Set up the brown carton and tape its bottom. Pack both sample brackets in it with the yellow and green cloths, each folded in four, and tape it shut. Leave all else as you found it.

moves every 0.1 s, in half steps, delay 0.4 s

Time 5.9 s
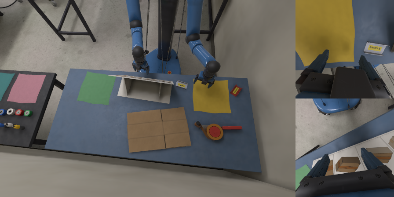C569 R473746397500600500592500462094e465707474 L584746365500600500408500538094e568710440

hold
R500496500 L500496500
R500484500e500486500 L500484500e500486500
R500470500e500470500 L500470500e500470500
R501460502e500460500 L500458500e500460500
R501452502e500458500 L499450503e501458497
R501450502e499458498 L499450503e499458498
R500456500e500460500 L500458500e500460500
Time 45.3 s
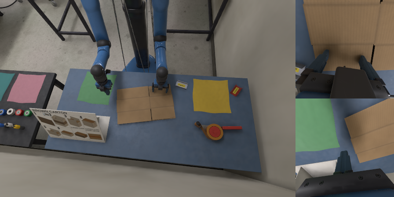C569 R414735347498598479600500490000e407708433 L507763361495599486401496510094e510715448

L502508504501506502500
L504508503502506504500
L504508503502506504500
L505508502501508502500
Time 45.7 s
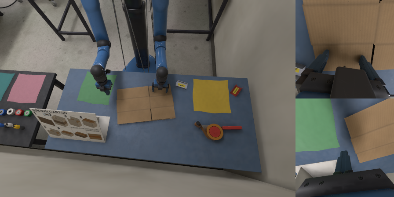C569 R414735347498598479600500490000e407708433 L507763361495599486401496512093e510715448

L505508502501508502500
L503508501501506502500
L503508501501506502500
L504508500501508502500
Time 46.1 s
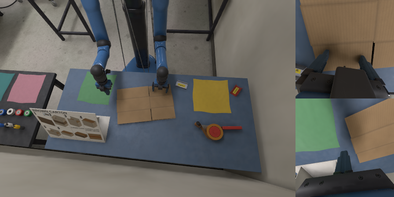C569 R414735347498598479600500490000e407708433 L507763361494599487401496516093e510715448

L504508500499508503500
L502508499500508504500
L502508499502508504500
L504508498501506502500
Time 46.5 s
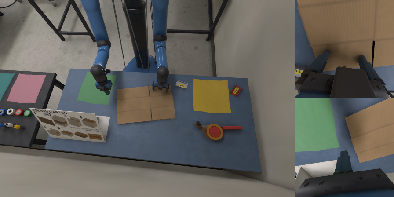C569 R414735347498598479600500490000e407708433 L508763362494599487402496521093e510715448

hold
L502508499499504503500
hold
hold
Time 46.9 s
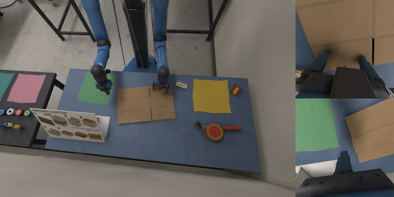C569 R414735347498598479600500490000e407708433 L508763362493599488404496526093e510715448

L501504497
L501498497
R500502500 L501490497
R498504501502500499500 L502480495501500502500
R492510506504500500500 L501474488504496503500
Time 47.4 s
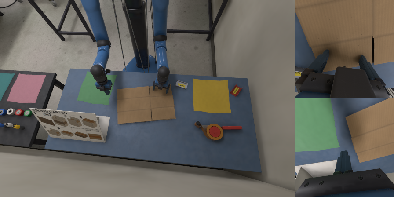C569 R414735347498598479600500490000e407708433 L508763362493599488404496528093e510715448

R487520511506500499500 L500474482506494504500
R480532514511500499500 L499480471509492504500
R477542516513500500500 L501484462509490504500
R476546519515500499500 L503486456510488506500
